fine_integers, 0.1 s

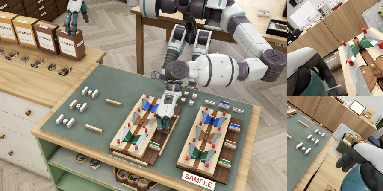R 540 -428 233, 0 0 -100, 100 0 0, 119, tips 21 -14 152, 30 130 154, 6 130 155. L 876 154 42, 13 7 -99, -98 -11 -13, 0, tips 24 -47 133, 28 -66 135, 9 -55 79. Base. Camera 1681 392 988, -69 -28 -67, -38 93 0
54037,-42844,23320,-22208,-22216,-13,11900,2130,-1362,15190,2993,12961,15359,576,13027,15451,87617,15441,4244,-22431,20000,-748,0,2414,-4738,13273,2792,-6587,13523,863,-5509,7919,0,0,0

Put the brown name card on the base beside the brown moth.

54040,-42828,23305,-22209,-22218,-2,11900,2124,-1353,15192,2996,12954,15362,572,13022,15453,87640,15517,3908,-22728,20219,-1208,44,2503,-5226,13060,2857,-6178,13301,863,-5512,7908,9,4,-2
